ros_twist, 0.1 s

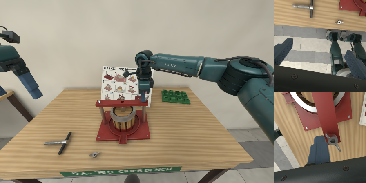R 525 -50 228, 0 0 -100, 100 -4 0, 0. L 363 327 392, -1 -1 -100, -15 -99 1, 110. Base. Head -2 34. Camera 118 -4 552, 83 -3 -56, -4 -100 0

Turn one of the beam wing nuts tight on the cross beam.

right_twist: {linear: {x: 0.087, y: 0.030, z: 0.000}, angular: {x: 0.00, y: -0.01, z: -0.07}}
right_gripper: {position: 0.000}
left_twist: {linear: {x: 0.000, y: 0.000, z: 0.000}, angular: {x: 0.00, y: 0.00, z: 0.00}}
left_gripper: {position: 0.110}
cmd_vel: {linear: {x: 0.000, y: 0.000}, angular: {z: 0.00}}
head: {pan: 0.00, tilt: 0.00}
